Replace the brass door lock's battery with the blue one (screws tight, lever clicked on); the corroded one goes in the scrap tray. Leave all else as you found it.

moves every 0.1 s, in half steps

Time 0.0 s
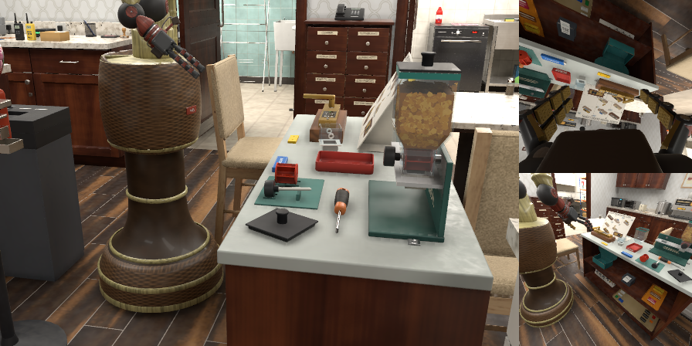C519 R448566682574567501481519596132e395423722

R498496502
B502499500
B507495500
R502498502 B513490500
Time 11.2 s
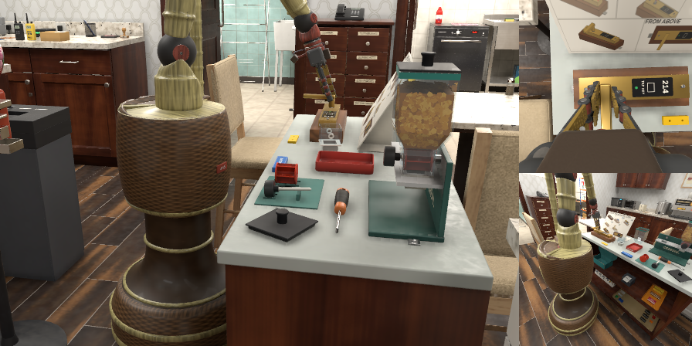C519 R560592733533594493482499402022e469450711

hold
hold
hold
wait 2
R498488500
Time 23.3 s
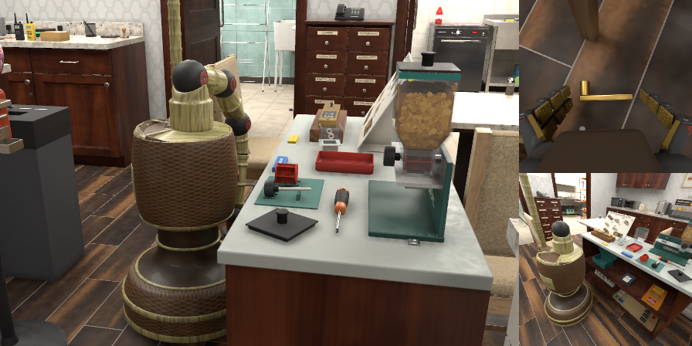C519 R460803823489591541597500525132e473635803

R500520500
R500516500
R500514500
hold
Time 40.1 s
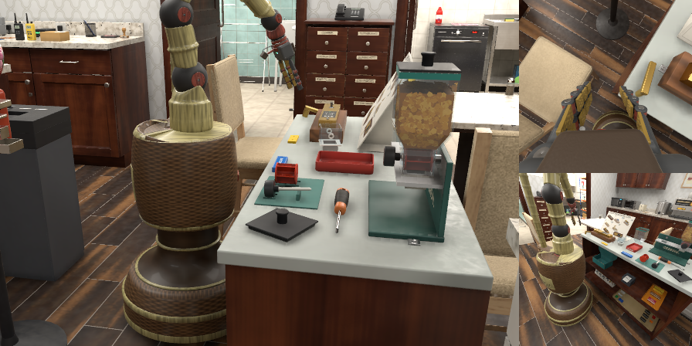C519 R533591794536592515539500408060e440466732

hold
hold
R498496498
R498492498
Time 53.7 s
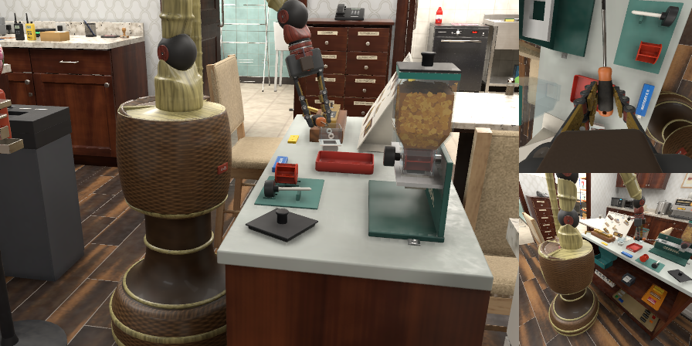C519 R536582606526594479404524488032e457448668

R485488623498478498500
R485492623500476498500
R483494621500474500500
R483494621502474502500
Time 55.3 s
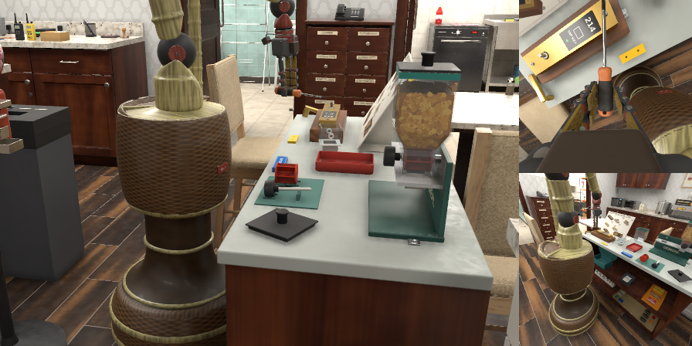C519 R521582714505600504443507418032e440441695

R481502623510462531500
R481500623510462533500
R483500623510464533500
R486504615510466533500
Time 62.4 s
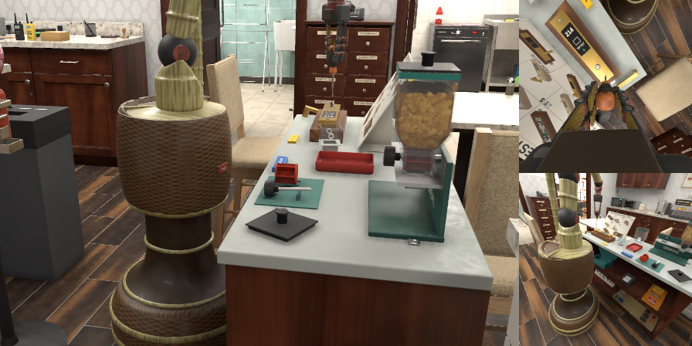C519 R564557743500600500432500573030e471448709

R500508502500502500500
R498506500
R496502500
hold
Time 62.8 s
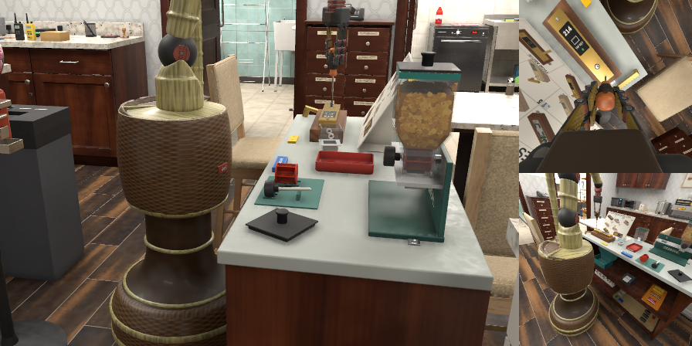C519 R564559744500600500433500574030e472449709

hold
R498496498
R500496498
R502502500
R502508500
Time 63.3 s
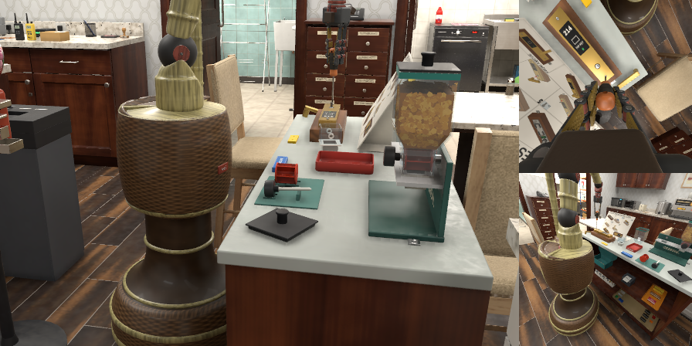C519 R565560744500600500433500574030e473449710

R500508498
R496506499500494498500
R496506499500464498500
R498504498500432498500
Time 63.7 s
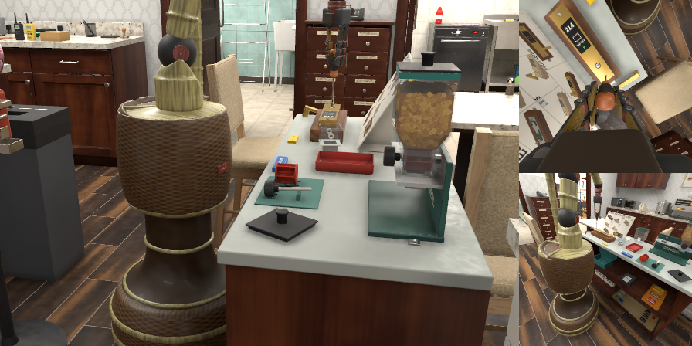C519 R565560744500600500425500566030e473449710

R502504498500418500500
R502504498500414500500
R498504498500414498500
R498502498500414498500
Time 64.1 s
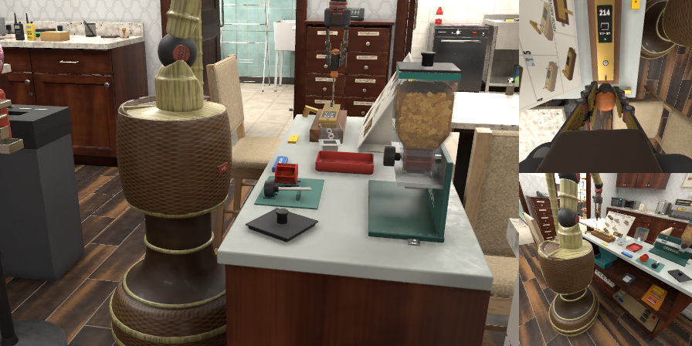C519 R566561744499600500400499508031e474450710

R498502498500414498500
R498502498500416498500
R498502498500416498500
R502502498500414500500
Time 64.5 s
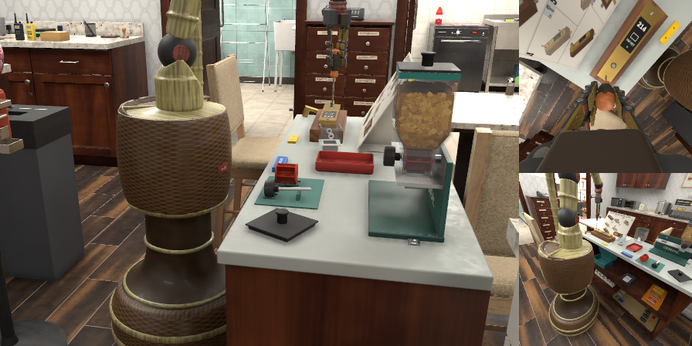C519 R566561744500600501415500447030e474450710

R500502500498414500500
R498502502498414498500
R494504499500414496500
R496504499500414498500
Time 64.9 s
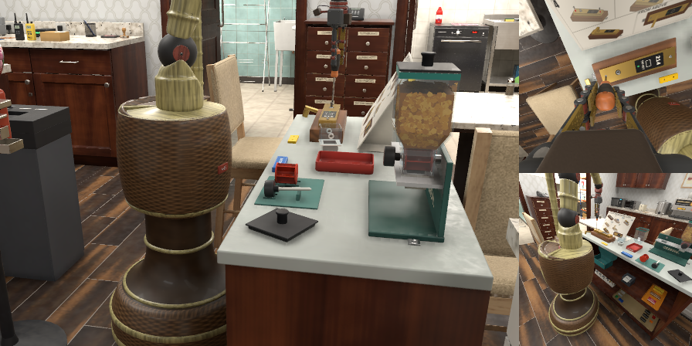C519 R566561744500600500464500407031e474450710

R496504499500414498500
R500504502498414500500
R496504500498416498500
R496504500498416498500
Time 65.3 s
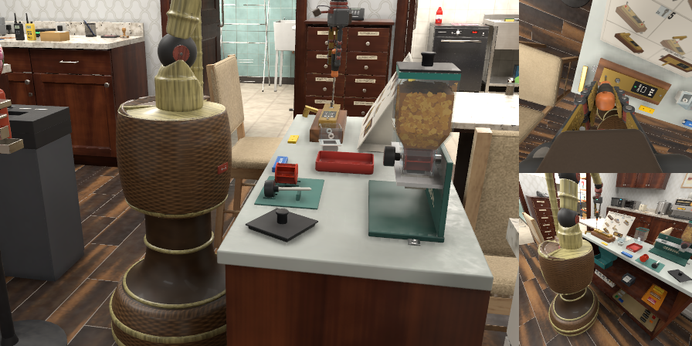C519 R566561745499600500527501404031e475450710

R494504499500414498500
R494504501498414498500
R494504501498414498500
R494504499498414498500
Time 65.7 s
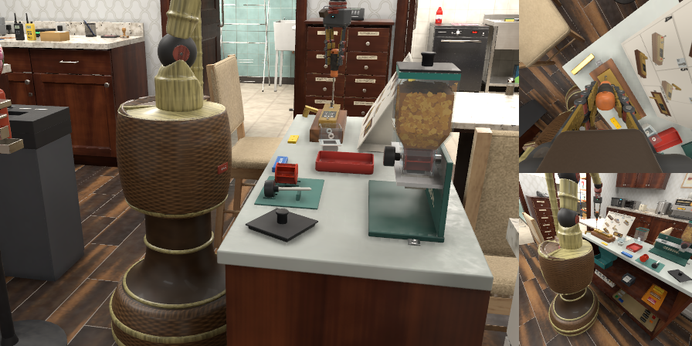C519 R566561745500600500580500440030e474450710

R496504497500414498500
R494504499498414498500
R496506499498414498500
R496504499498414498500
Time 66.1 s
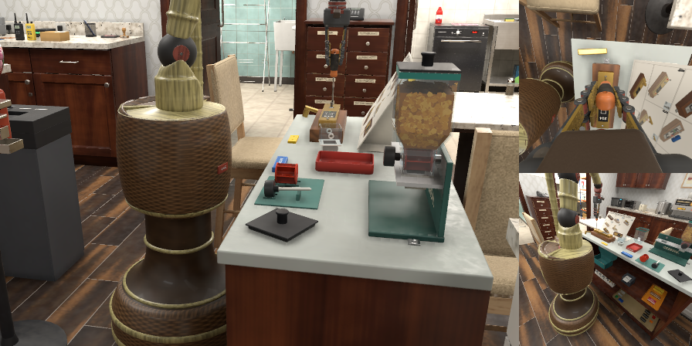C519 R565561745499600500600501500030e474450710

R495504495500416498500
R497504494500416498500
R495504495500414496500
R494504499498414496500
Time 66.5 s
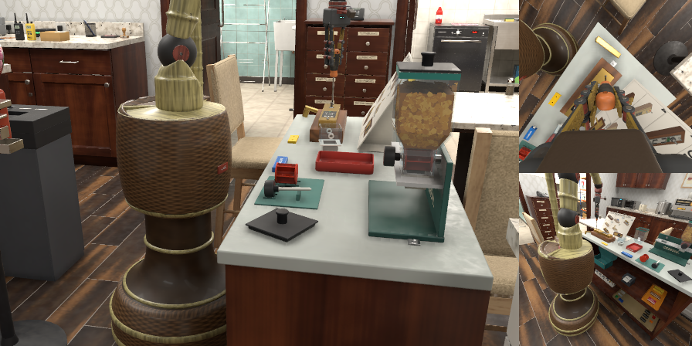C519 R565561745499600501580500560031e474450710

R494504499498414496500
R496504497500414498500
R498504496500414500500
R496504497500426498500
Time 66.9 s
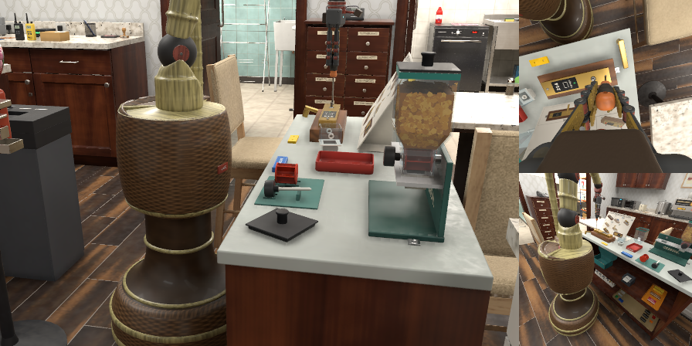C519 R565561744499600500528500596030e474450710

R496504497500458498500
R496504499500486498500
hold
hold
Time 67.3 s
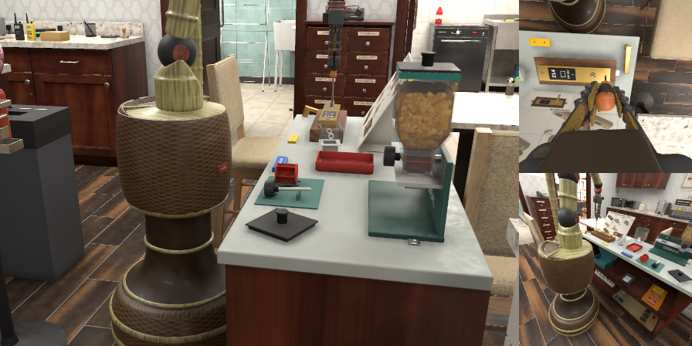C519 R564561744500600500510500600030e473450710

R496492499
R498486498500508500500
R498486500500548500500
R498492500500590500500
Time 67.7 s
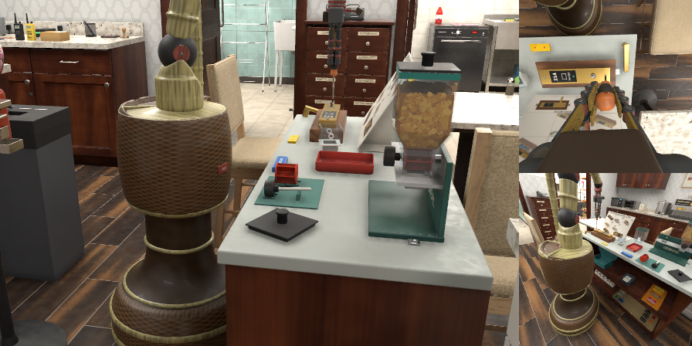C519 R565559744500600500525500597030e473450710

R496496502500608498500
R500496500500612500500
R500496500500614500500
R500496500500614500500
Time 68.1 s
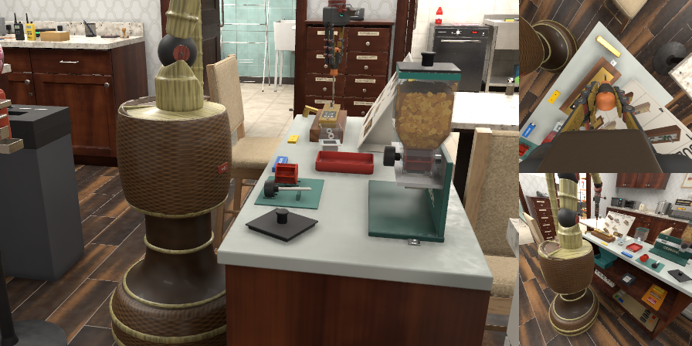C519 R565559745500600500589500545030e473450710

R500496500500614500500
R500496500500614500500
R500496498500614500500
R500496498500612500500
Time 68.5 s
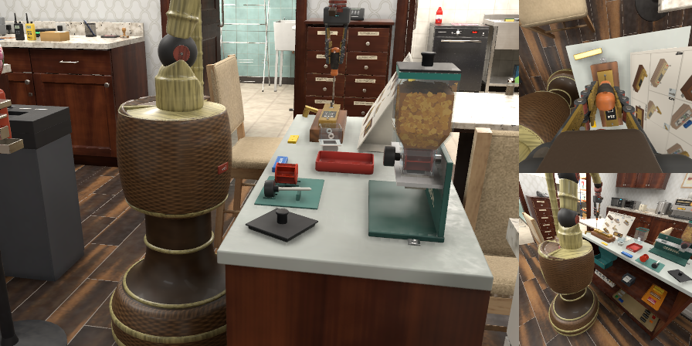C519 R566559745500600500592500461030e473450710

R500496498500612500500
R500496496500614500500
R500496496500614500500
R497496492502614500500
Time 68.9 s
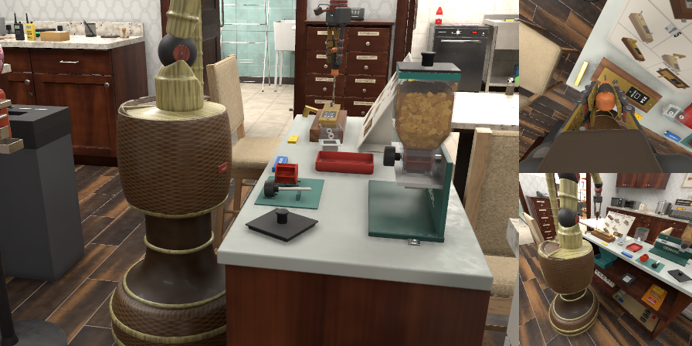C519 R566559744500600500531500405030e474450710

R494496497500614498500
R496494497500614500500
R496496499500614500500
R496498499500614500500
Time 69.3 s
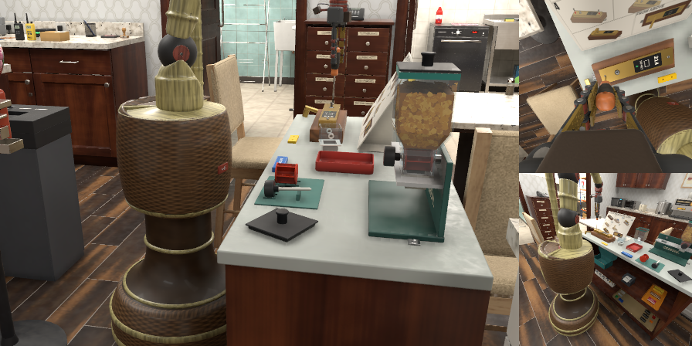C519 R566559744500600500447500415030e473450710

R494496497500612500500
R493494495502612500500
R496496499500614500500
R494496499500606500500
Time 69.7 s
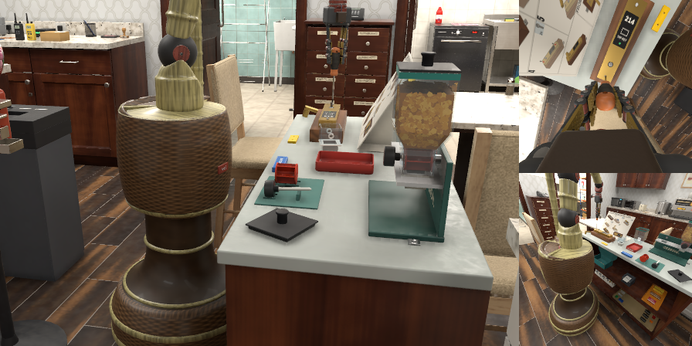C519 R565559743500600500401500485030e473450709

R494496501500566498500
R494496501500524498500
hold
hold
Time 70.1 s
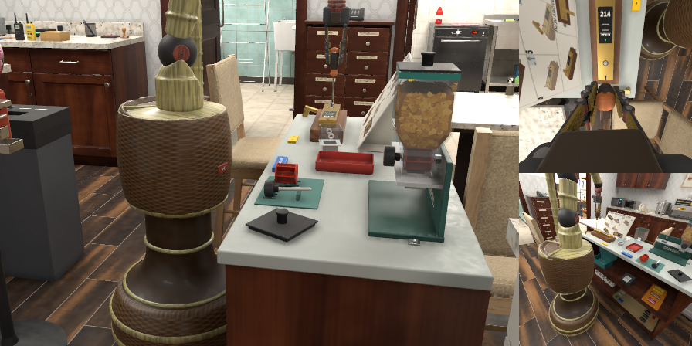C519 R565559743500600500401500515030e472450709

R498504498
R496512500500492500500
R496508500500452500500
R498504498500410500500
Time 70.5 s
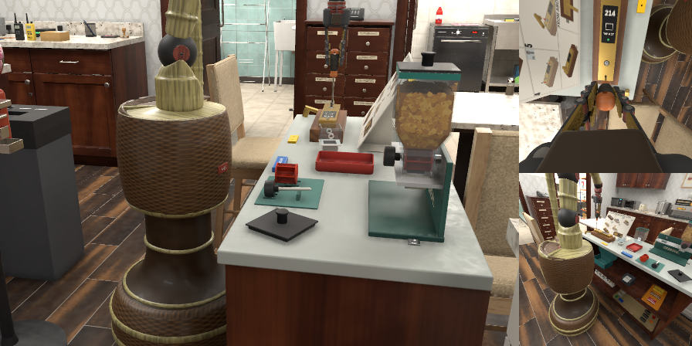C519 R565561744501600500400501499031e473450710

R502504498500390502500
R500504500498384502500
R498504502498384500500
R498504498500386500500
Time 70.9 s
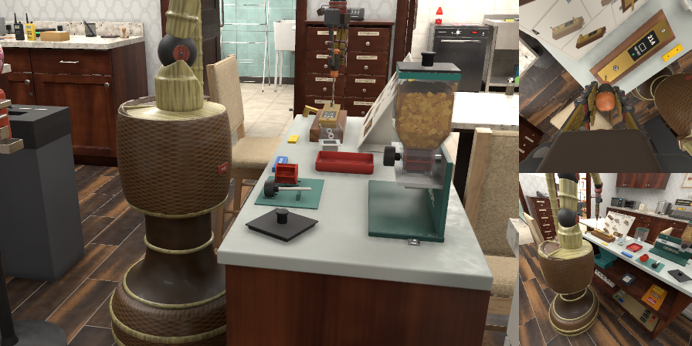C519 R566561744500600500434500425030e473450710

R496504499500386500500
R496504500498384500500
R498504500498384500500
R496504500498384500500
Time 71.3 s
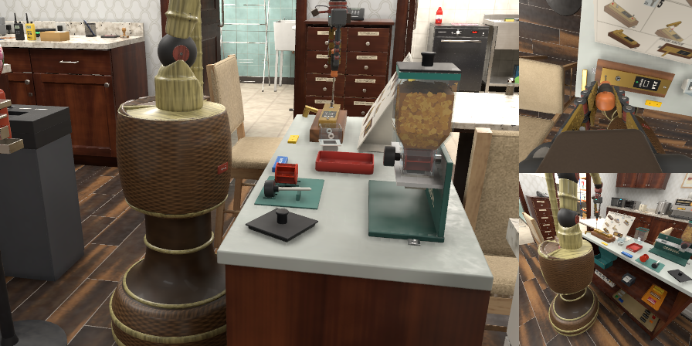C519 R566561744500600501515501401030e474451710

R496504500498384500500
R494504501498386498500
R494502499498386498500
R494502499498384498500
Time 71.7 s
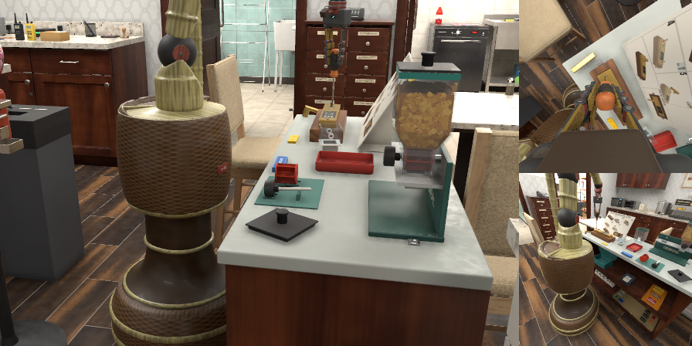C519 R565561745500600501585500447030e473450710

R494502499498384498500
R494502499498384498500
R496502499498384498500
R496502499498384498500
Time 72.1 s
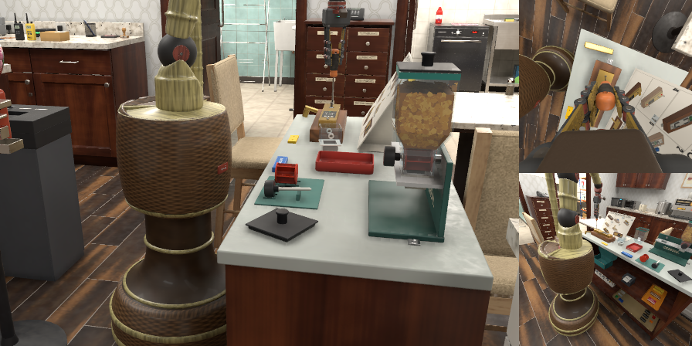C519 R565560745500600501595500531030e473450710

R496502499498386498500
R496502499498386498500
R496502497500384498500
R496502497500392498500
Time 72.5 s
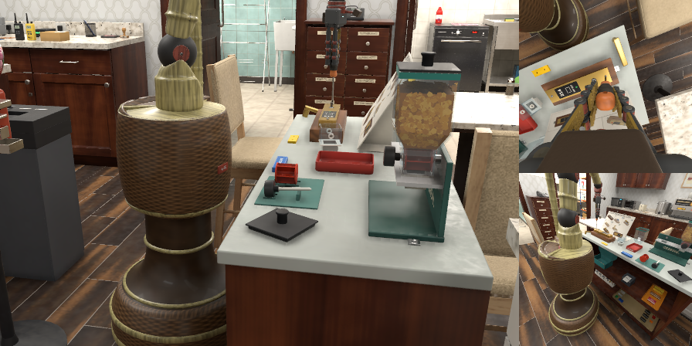C519 R564560745499600500538500592030e473450710

R496502497500432498500
hold
hold
hold
R498494500
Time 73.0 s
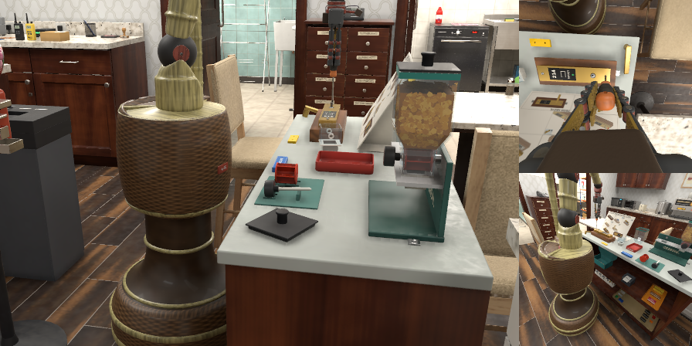C519 R564560744500600500510500600030e473450710

R496486500500506498500
R496484500500546498500
R498488500500590500500
R498494502500610500500
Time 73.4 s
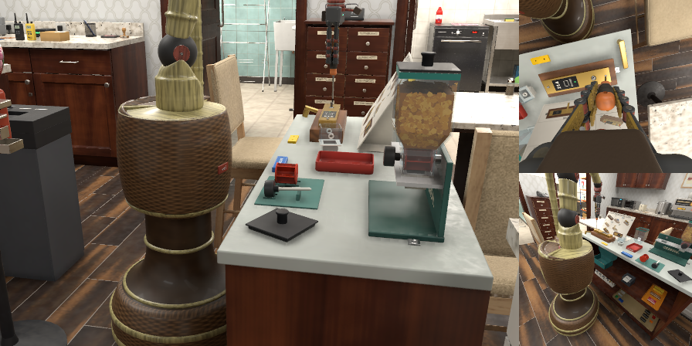C519 R564559745500600500543500590030e472450710

R502498502500614500500
R500498500500614500500
R500496496502614500500
R500494500500614500500
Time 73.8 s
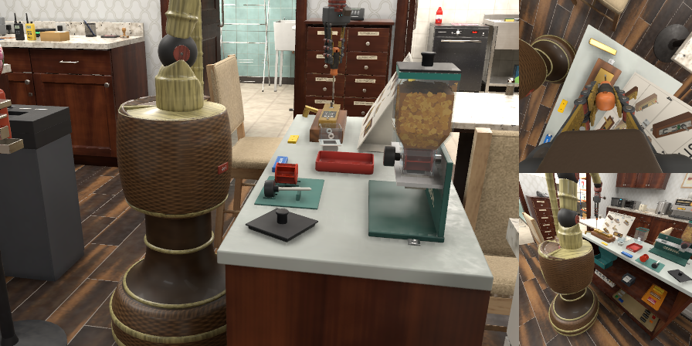C519 R565559745500600500597500525030e472450710

R500494500500612500500
R500496498500612500500
R500496496500614500500
R500496496500614500500
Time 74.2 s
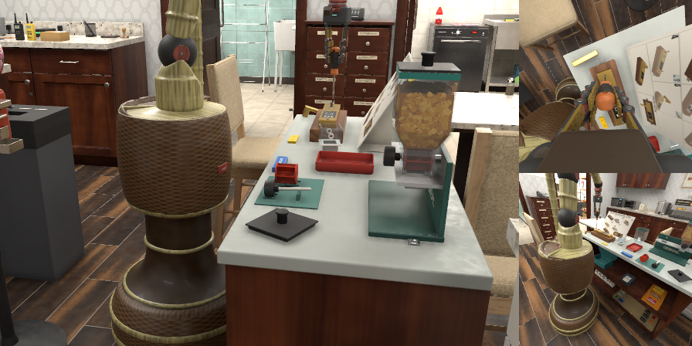C519 R566559745500600500582500443030e473450710

R498496496500614500500
R498496498500614500500
R498496496500614500500
R498496496500614500500
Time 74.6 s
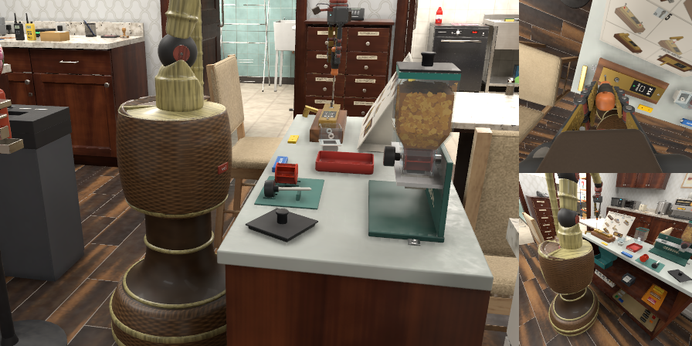C519 R566559744500600500509500400030e473451710

R498496496500614500500
R494496497500612498500
R492496497500612498500
R493496495502614500500
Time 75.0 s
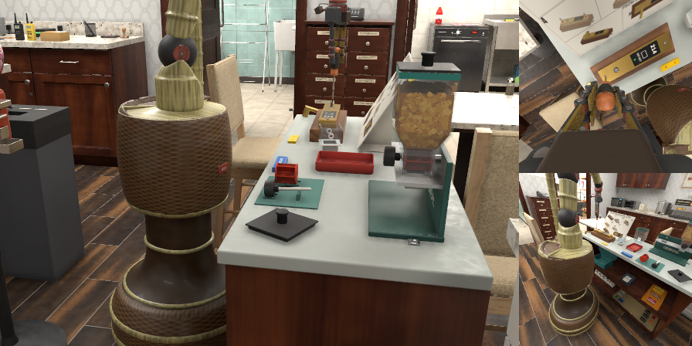C519 R565559744500600500431500428030e472450709

R494496497502614500500
R494496501500614500500
R494498501500606500500
R496506500500566500500
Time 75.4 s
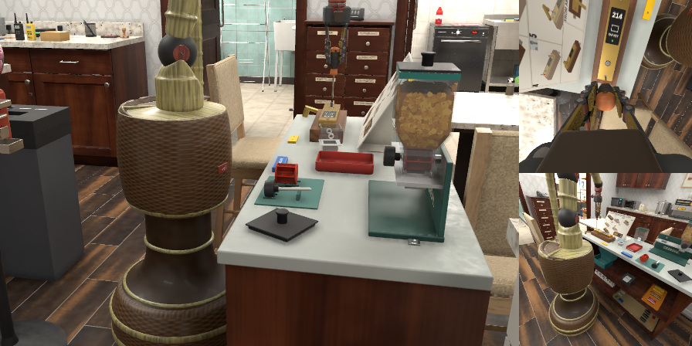C519 R565559743500600500400500504030e472450709

R498512498500514500500
R500508498500456500500
R498502498500410500500
R500502500500388500500
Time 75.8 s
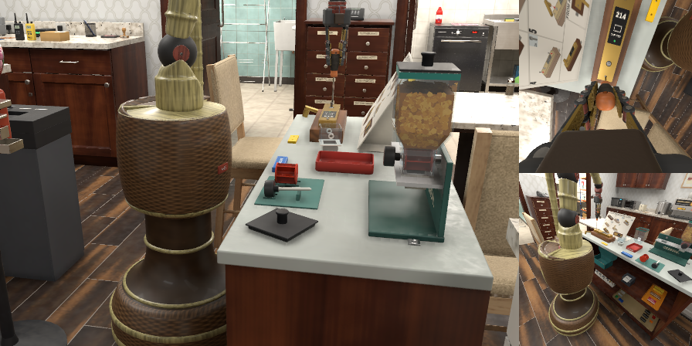C519 R565560743500600500402500480030e473450709

R500502500500384500500
R498502498500384500500
R498502500500384500500
R498502502498384500500
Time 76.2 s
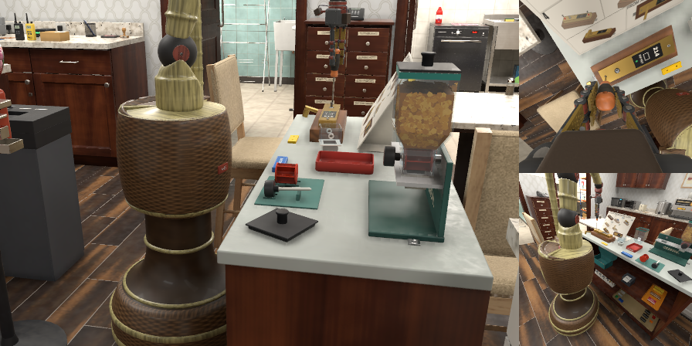C519 R566560744501600501452501412030e473451709

R498502502498384500500
R496502502498384500500
R496502502498384500500
R496502500498384500500
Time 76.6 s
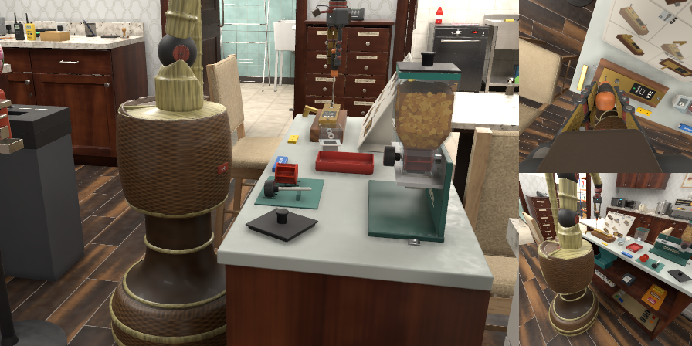C519 R566560745500600500536500407030e473451710

R496502499500384500500
R496502500498384500500
R494502499498384498500
R494502499498384498500
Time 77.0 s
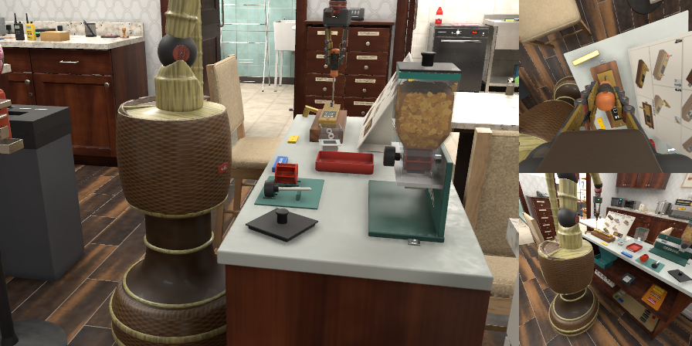C519 R565560745500600501594501467030e473451710

R494502499498384498500
R494502499498384498500
R494502499498384498500
R494502499498384498500
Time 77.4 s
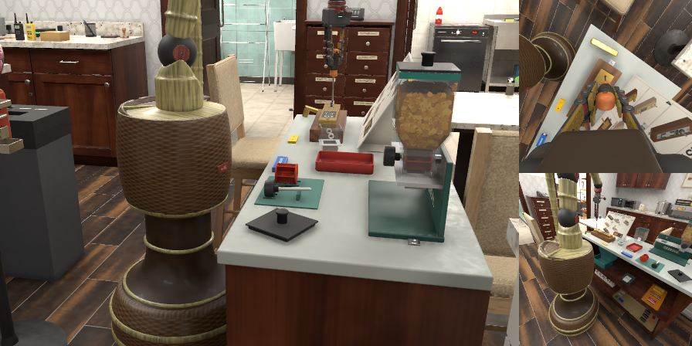C519 R565560745500600500586500550030e473451710

R495502495500384498500
R495502495500384498500
R495502495500392498500
R496502500498432498500
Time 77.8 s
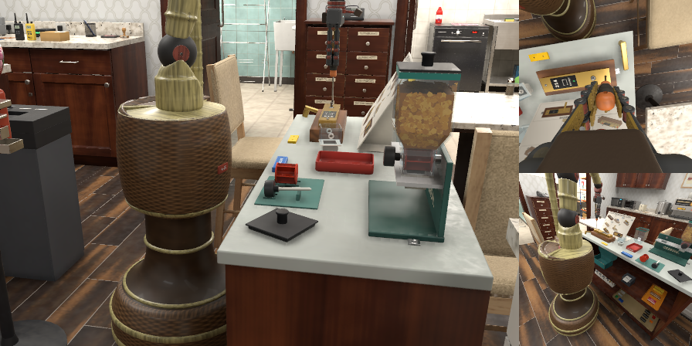C519 R564560744500600500520500598030e472451710

R498502500
R496502499500494498500
hold
hold
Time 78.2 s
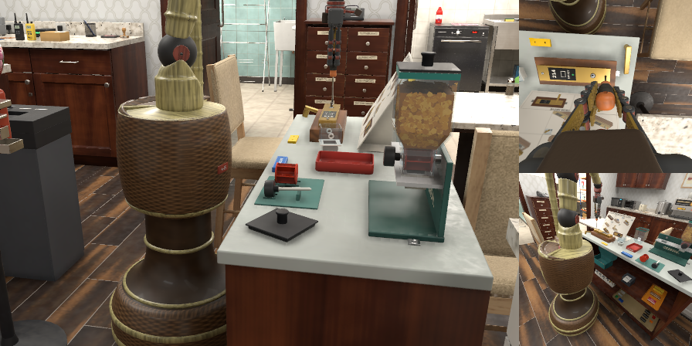C519 R564560744500600500509500600030e472450710

R500494498500500500500
R498486500500508500500
R498484500500548500500
R496488500500590498500
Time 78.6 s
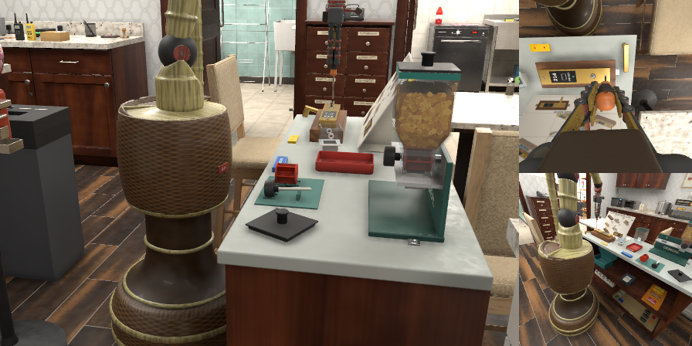C519 R564559744500600500525500597030e472450709

R498494502500608500500
R500496502500612500500
R502496502500614500500
R500496500500614500500
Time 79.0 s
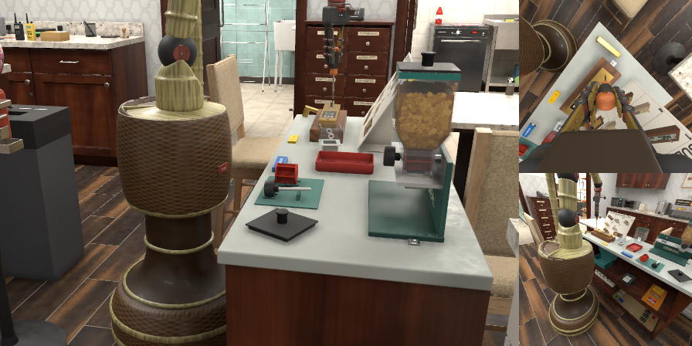C519 R565559745500600500589500546030e472450710

R500496500500614500500
R502496500500614500500
R502496498500614500500
R500496496500614500500
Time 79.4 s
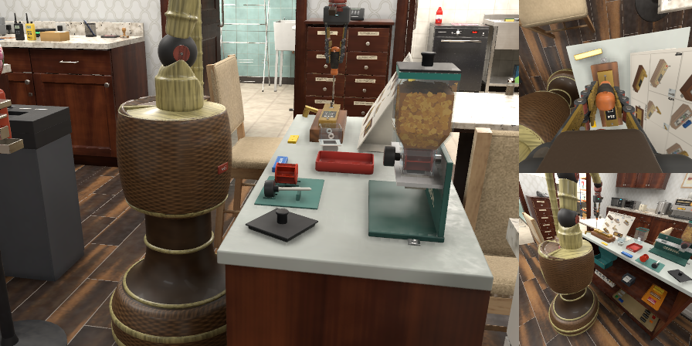C519 R566559745500600500592500462030e473451710

R500494496500614500500
R499494494502614500500
R497496494502612500500
R496496497500612500500
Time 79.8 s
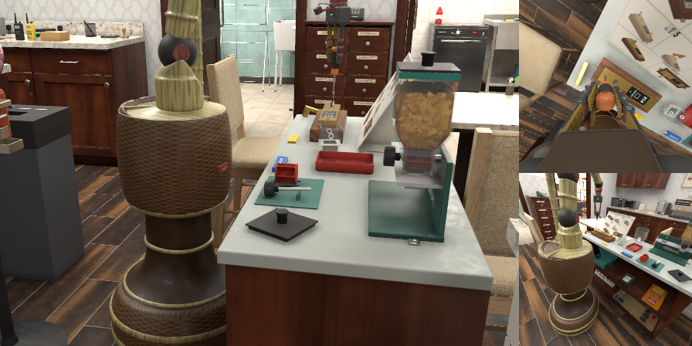C519 R566559744500600501531501405030e473451709

R496496497500614500500
R496496497500614500500
R496496497500614500500
R496496497500614500500
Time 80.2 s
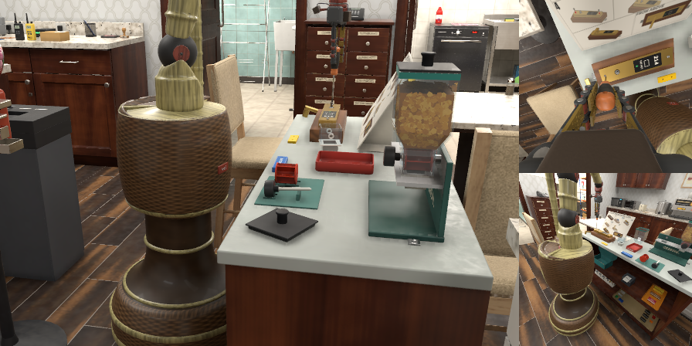C519 R566559744500600500447500415030e473451709

R494496497500614500500
R494496499500614500500
R494496499500614500500
R494498501500606500500
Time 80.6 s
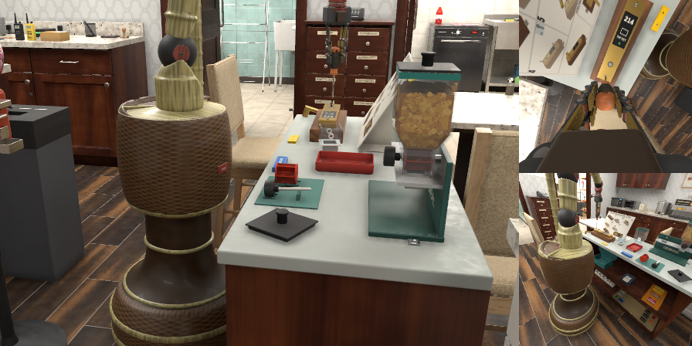C519 R565559743500600500401500485030e472450709

R496506500500564500500
R494512501500514498500
R496508499500456498500
R498502498500410500500
